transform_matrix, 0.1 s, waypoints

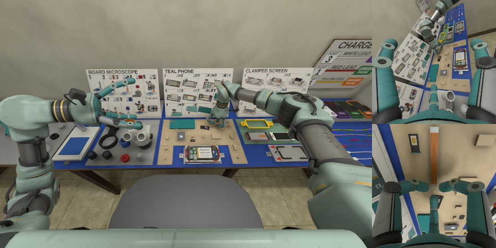R 601 -186 27, 0 0 -100, -87 49 0, 22, tips 0 -19 133, 16 10 132, -17 10 133. L 404 169 331, 36 -90 -26, -92 -38 3, 142, tips 0 82 147, 71 -41 147, -71 -41 147. Base. Head 0 49. Camera 104 1 598, 66 0 -75, 0 -100 0
right matrix: -0.488 -0.873 -0.001 0.601 -0.873 0.488 0.004 -0.186 -0.004 0.003 -1.000 0.027; gripper: 0.022; thumb: 0.000 -0.019 0.133; index: 0.016 0.010 0.132; middle: -0.017 0.010 0.133
left matrix: 0.121 -0.925 0.360 0.404 -0.227 -0.379 -0.897 0.169 0.966 0.026 -0.256 0.331; gripper: 0.142; thumb: 0.000 0.082 0.147; index: 0.071 -0.041 0.147; middle: -0.071 -0.041 0.147
base: 0.000 0.000 0.000
head: -0.002 0.850

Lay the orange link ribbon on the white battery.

right matrix: -0.486 -0.874 0.012 0.601 -0.874 0.486 0.007 -0.185 -0.012 -0.007 -1.000 0.017; gripper: 0.024; index: 0.017 0.010 0.133
left matrix: 0.120 -0.925 0.360 0.405 -0.227 -0.379 -0.897 0.169 0.966 0.026 -0.256 0.331
base: 0.000 0.000 0.001
head: -0.004 0.848
